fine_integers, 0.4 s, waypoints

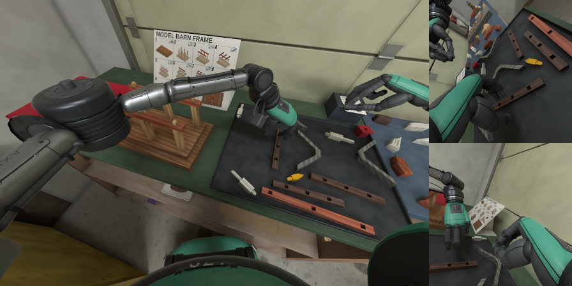R 439 -419 201, 30 56 -77, 71 41 57, 0, tips 15 42 121, 23 49 125, 6 47 124, -10 43 57, -22 42 52. L 443 -238 92, 20 -6 -98, 29 96 0, 36, tips 15 -21 125, 24 -73 125, 6 -72 126, -10 -41 66, -22 -39 59. Base. Camera 136 -7 446, 62 -6 -78, -9 -100 1
43907,-41933,20073,13395,26283,10566,0,1546,4177,12139,2338,4868,12500,570,4690,12361,-974,4277,5656,-2171,4172,5165,44305,-23792,9153,4277,29055,-488,3638,1513,-2105,12452,2413,-7264,12531,603,-7220,12559,-975,-4055,6612,-2164,-3929,5896,0,0,0

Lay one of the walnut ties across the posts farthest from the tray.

43897,-41942,20063,13392,26280,10587,0,1546,4161,12089,2289,4724,12431,544,4731,12399,-985,4191,5970,-2080,4094,5319,43908,-27572,6140,6463,28502,-559,3633,1536,-2194,12437,2410,-7269,12529,607,-7237,12564,-976,-4056,6613,-2145,-3930,5908,6,14,0
